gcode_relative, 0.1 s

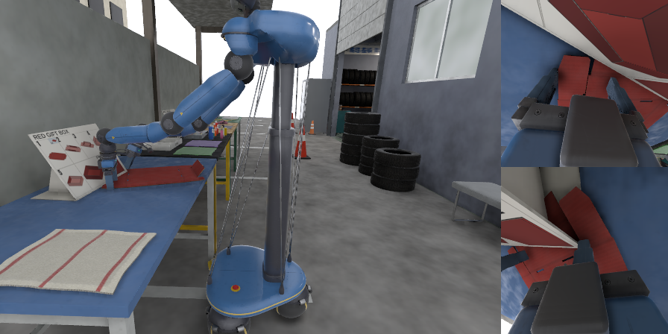R 714 -114 830, 34 32 -89, 8 -95 -31, 0. L 673 127 818, 3 -10 -99, 32 -94 10, 94. Base. Camera 9 1308 1232, 1 -97 -26, -100 -2 3

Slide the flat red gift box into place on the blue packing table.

T1 G91 G1 X-0.3 Y1.3 Z0.0
T2 G91 G1 X-0.1 Y-0.9 Z-0.2 A0.0 B0.0 C0.0 S93.7
